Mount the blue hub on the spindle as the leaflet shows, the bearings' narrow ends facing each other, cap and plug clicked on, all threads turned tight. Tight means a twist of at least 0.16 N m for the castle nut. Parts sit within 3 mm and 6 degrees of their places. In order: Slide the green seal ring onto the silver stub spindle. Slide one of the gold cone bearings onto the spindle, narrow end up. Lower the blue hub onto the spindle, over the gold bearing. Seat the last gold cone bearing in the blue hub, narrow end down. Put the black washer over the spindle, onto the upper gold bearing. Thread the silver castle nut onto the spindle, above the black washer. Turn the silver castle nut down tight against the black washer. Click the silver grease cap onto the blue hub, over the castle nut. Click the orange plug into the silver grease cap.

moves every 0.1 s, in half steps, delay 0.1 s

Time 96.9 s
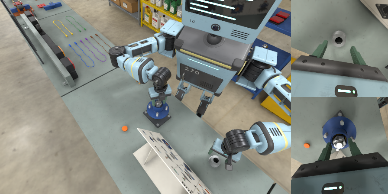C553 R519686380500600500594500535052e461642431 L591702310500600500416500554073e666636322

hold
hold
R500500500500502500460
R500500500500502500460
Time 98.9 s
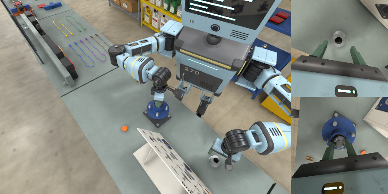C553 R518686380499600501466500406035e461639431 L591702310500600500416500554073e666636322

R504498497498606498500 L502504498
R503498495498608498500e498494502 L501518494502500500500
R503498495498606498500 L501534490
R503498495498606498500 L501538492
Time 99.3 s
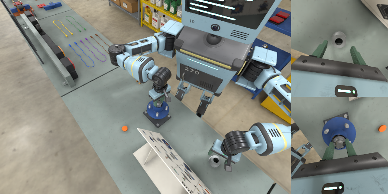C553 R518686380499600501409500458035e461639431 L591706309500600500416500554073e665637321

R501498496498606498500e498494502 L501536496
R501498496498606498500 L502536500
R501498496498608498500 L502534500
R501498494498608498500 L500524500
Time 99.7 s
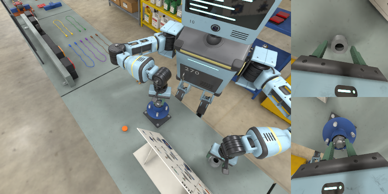C553 R519686380500600501410499544035e461638431 L591714308500600501416500554073e665641321

R501498494498600498500e500490502 L500518500
R499498496498564498500
R499498496
R499498496498512500490
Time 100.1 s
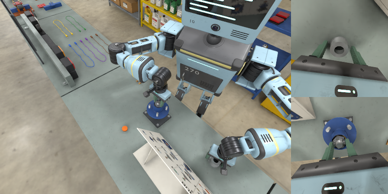C553 R519686380500600501430500571037e461637431 L591716308500600500416500554073e664642321

R499498496498510500490
R499498496498510500490
hold
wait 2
R499498496498508500515 L500500498500500500460
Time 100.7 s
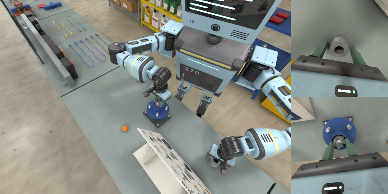C553 R519686380500600501430499572037e461637431 L591715308500600500416500554070e664642321

L500500498500500500460
L500500500500500500460
L500500502500500500460
L500500500500500500490
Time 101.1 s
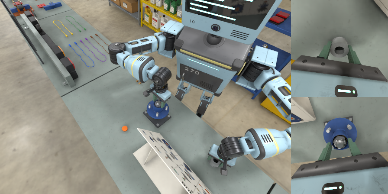C553 R519686380500600500433500574052e461637431 L591715308500600500416500554049e664642321

L500500500500500500490
L500500500500500500490
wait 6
R500502500
hold
hold
hold
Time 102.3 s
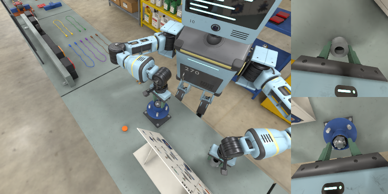C553 R519686380500600500433500574052e461637431 L591715308500600500416500554049e664642321

R500482500 L498484502
R500462500 L493468507
R498436500500496500500 L478456519
R494422497500486500500 L462454533
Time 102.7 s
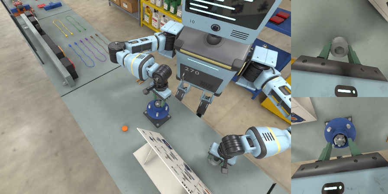C553 R518676380500600500431500572052e461633431 L588709311500600500416500554049e664640321

R481438491500462500500 L446454550e454474490
R468470486500438500503 L434456562e442472490
R457506482500424500500 L429458568e434476491
R453528478500414500500 L428456566e426480494
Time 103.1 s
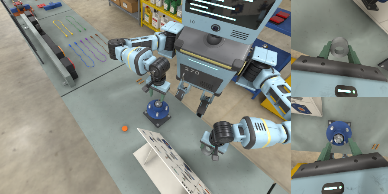C553 R512671377500600500409500541055e461631433 L576700323500600500416500554049e652634319

R450542477500408502500 L429458568e425476498
R450542475498406502500 L428456566
R452544474498406500500 L430460566
R450546477500404500500 L430462566
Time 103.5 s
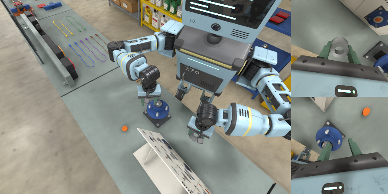C553 R500682371501600500407501465055e459638435 L559690340501600501416500554049e635629319

R450542477498404502500e495516509 L430458564
R450542477498406502500 L430458566e420470521
R450542477500406502500 L432458566
R450542475498404502500 L430456566
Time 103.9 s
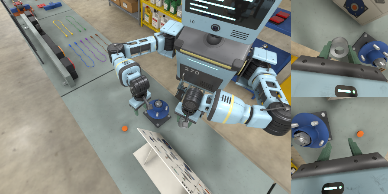C553 R489691366500600501452501412055e459642437 L544681354501600501416500554049e617624324

R452542474498404500500 L430460564
R452542474498404500500 L430458566
R452542476498404502500e503512494 L434460564
R450544477498404502500e503508494 L441464557
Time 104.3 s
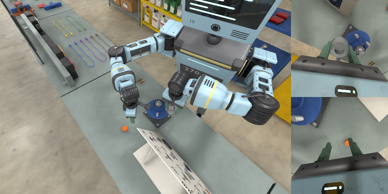C553 R479700361500600500521500402055e459647436 L530672368501600501416500554049e600619333

R450542477498406502500e505508491 L446472550
R452540476498408502500 L454484545
R459534479500420502500 L462498535
R472526486500444500500 L475516522
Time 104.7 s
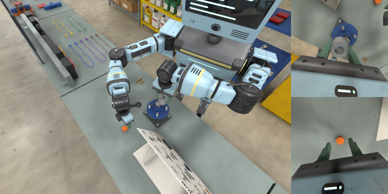C553 R469708357500600501573500432055e460649434 L521670377501600501416500554049e590617342

R484514490498466500500 L487522512
L497514505
hold
hold
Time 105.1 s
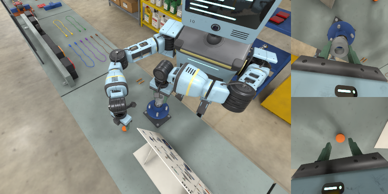C553 R468709356500600500580500440055e461650433 L520672378500600501416500554049e588619343

R500500500500500500500
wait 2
R502516500 L495510505498500500500
R506530497 L489520510
R504534499 L491526509
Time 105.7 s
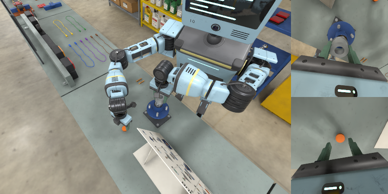C553 R468712356500600500580500440055e461651433 L519674379500600500416500554049e587620344

R502526498 L495524505498500502500
R500520500 L498526502496500503500
R500514500 L500526502494500503500
R500508500 L500524502495500505500
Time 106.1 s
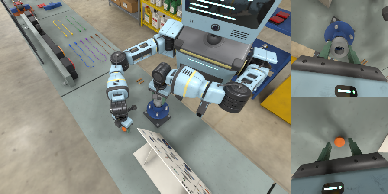C553 R469717356500600500580500440055e462654433 L518680380499600498416500554049e586622344

L500520500495500505500
L500516498e502496500
L500510500e498496502
L500506502
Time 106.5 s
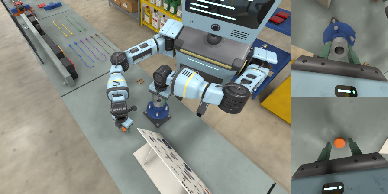C553 R469718356500600500580500440055e462654432 L518684380497600495416500554049e586622344

L503504504
L503504504502502498500
L503504504504502497500
L500506502506500497500
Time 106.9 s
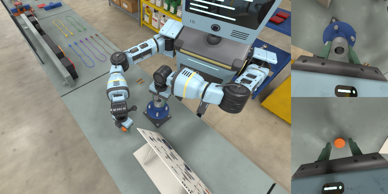C553 R469718356500600500580500440055e462654432 L518684380498600496416500554049e586622344

L500506498507500495500
L500506498
hold
hold
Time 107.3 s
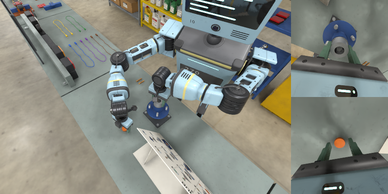C553 R469718356500600500580500440055e462654433 L518684380500600500416500555049e586624343

L500514500
L500522500
L500528500
L500534500
L500536500
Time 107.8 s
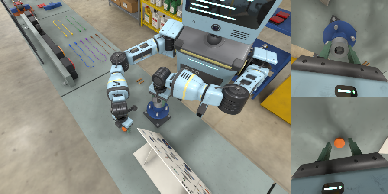C553 R469717356500600500580500440055e462654432 L518684380499600500416500554049e586624343

L500538500
hold
L500536500
L500524500
L500512500
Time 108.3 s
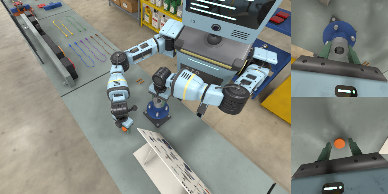C553 R469718356500600500580500440055e462654432 L518685380499600499416499554049e586624343

L500502500
L500496500
hold
L500494500
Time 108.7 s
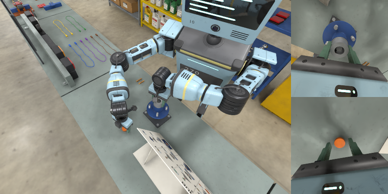C553 R469718356500600500580500440055e462654433 L518685380499600499416500554049e586624343

hold
hold
R500500500500500502460 L500494500500500500519
R500502500500500502460
R500502500500500500460
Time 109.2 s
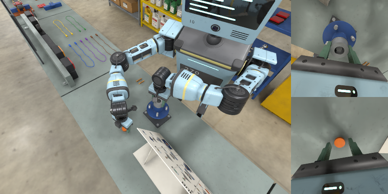C553 R469717356499600500580500440042e462654432 L518684380499600499416499554063e586624343

R500502502502500498465
hold
R500502500500500500500
hold
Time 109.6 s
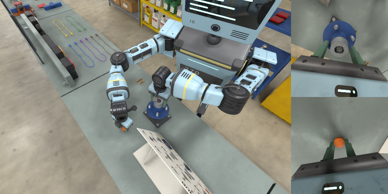C553 R469717356500600500580500440032e462654432 L518684380499600499416500554068e586624343

hold
L500502500
hold
L500504500
hold
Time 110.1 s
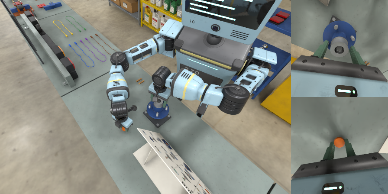C553 R469717356500600500580500440032e462654432 L518684380499600499416500554068e586624343

hold
hold
L500484500
R500500500 L500466498
R500488502e498486500 L506450485
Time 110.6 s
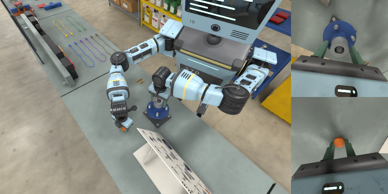C553 R469717356500600500580500440032e462654432 L518682380499600499416500555068e586622344

R505470503 L514446470
R517440508 L525460446
R530424516 L535484429
R546418526 L542496411
